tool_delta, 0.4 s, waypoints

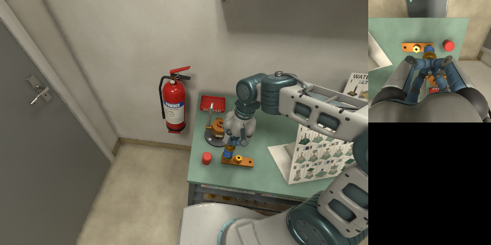R 190 554 357, 0 100 0, -60 0 80, 3, tips 0 -8 156, 9 0 157, 0 14 158, -13 0 157. Base. Camera 1559, 0 78 63, 100 0 0

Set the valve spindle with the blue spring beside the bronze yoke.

R499501500500500500497t499519488i469502477m498462471r535502473 B500500500
